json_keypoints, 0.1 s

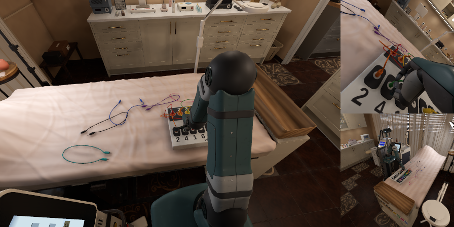R 501 -40 75, 0 0 -100, 99 -13 0, 0, tips 18 36 105, 19 54 107, 6 45 65. Base. Head -12 49. Camera 16 157 797, 64 -14 -75, -21 -98 0
{"arm": {"points": [501.6, -39.8, 194.6, 491.4, -38.3, 74.6, 511.2, -40.8, 74.6], "thumb": [17.7, 36.1, 105.2], "index": [19.0, 54.4, 106.6], "middle": [6.1, 44.6, 65.4]}, "base": [0.0, 0.0, 0.000], "head": [-0.214, 0.854]}

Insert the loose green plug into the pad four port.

{"arm": {"points": [501.9, -40.4, 194.1, 484.2, -37.9, 74.1, 520.0, -42.4, 74.1], "thumb": [17.2, 24.6, 106.8], "index": [16.9, 70.5, 107.4], "middle": [6.0, 44.0, 71.5]}, "base": [-0.1, 0.0, 0.000]}
